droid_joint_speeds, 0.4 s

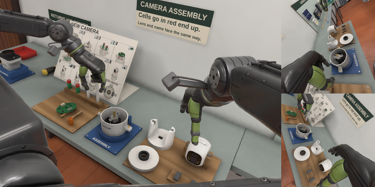R joints -39 129 45 118 112 -39 6, 438 -160 239, 0 -1 -100, 68 74 -1, 96, tips 15 -12 123, 21 106 124, 4 106 125, -13 107 122, -28 104 102. L joints 113 73 -115 121 100 -47 -10, 413 225 162, 0 -1 -100, -59 80 -1, 22, tips 14 -21 124, 15 -73 125, 6 -43 74, -10 -40 66, -21 -39 60. Torso joints 457. Base. Camera 26 -361 608, 61 56 -55, 71 -70 7

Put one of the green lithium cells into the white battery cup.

[0.00, 0.00, 0.00, -0.01, 0.00, 0.00, 0.00, 0.00, 0.000, 0.000, 0.000, 0.000, 0.000, 0.000, 0.000, 0.000, 0.000, 0.000, 0.000, 0.000, 0.000, 0.000, 0.000, 0.11, 0.41, 0.04, 0.46, -1.15, -0.49, 1.91, 0.77, 0.000, 0.000, 0.000, 0.000, 0.000, 0.000, 0.000, 0.000, 0.000, 0.000, 0.000, 0.000, 0.000, 0.000, 0.000, 0.000, 0.000, 0.000, 0.000]
